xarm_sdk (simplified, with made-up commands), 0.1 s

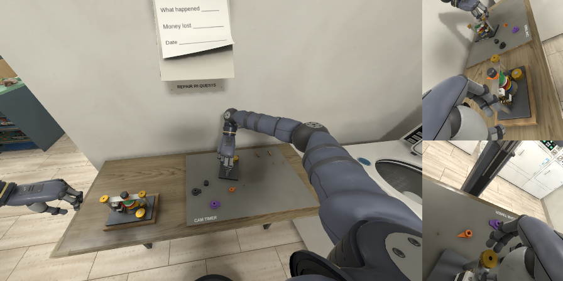R 520 -266 986, 0 0 -100, -84 54 0, 34, tips 15 22 124, 23 72 125, 6 71 125, -10 40 66, -22 40 59. L 483 330 1044, 1 -7 -100, -20 98 -7, 18, tips 15 -30 124, 24 -63 126, 6 -63 125, -10 -40 66, -21 -39 60. Base. Camera 130 -29 1508, 71 -27 -65, -35 -94 0
right.set_servo_cartesian([520.5, -266.1, 985.7, -179.8, -0.2, -122.9])
right.set_gripper_position(303)
right.move_thumb(15.0, 22.3, 124.4)
right.move_index(23.4, 71.8, 124.9)
right.move_middle(6.0, 71.3, 124.9)
right.move_ring(-9.8, 40.2, 65.6)
right.move_little(-21.7, 39.6, 59.5)
left.set_servo_cartesian([482.9, 329.6, 1043.6, -176.1, -0.4, -168.5])
left.set_gripper_position(161)
left.move_thumb(15.1, -30.0, 124.5)
left.move_index(24.0, -63.5, 125.7)
left.move_middle(6.0, -63.1, 125.2)
left.move_ring(-10.1, -40.0, 65.9)
left.move_little(-21.5, -39.2, 59.8)
base.move(0.0, 0.0, 0.0)

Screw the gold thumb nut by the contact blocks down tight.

right.set_servo_cartesian([520.3, -266.7, 985.7, -179.8, -0.2, -122.9])
right.set_gripper_position(233)
right.move_thumb(15.0, 26.9, 124.4)
right.move_index(23.4, 65.3, 124.9)
right.move_middle(6.0, 67.7, 124.9)
right.move_ring(-9.9, 40.3, 65.7)
right.move_little(-21.6, 39.6, 59.5)
left.set_servo_cartesian([482.5, 329.3, 1044.1, -176.2, -0.4, -168.5])
left.set_gripper_position(162)
left.move_thumb(15.2, -30.0, 124.5)
left.move_index(24.0, -63.8, 125.7)
left.move_middle(6.0, -63.7, 125.2)
left.move_ring(-10.1, -40.1, 66.0)
left.move_little(-21.3, -39.2, 59.8)
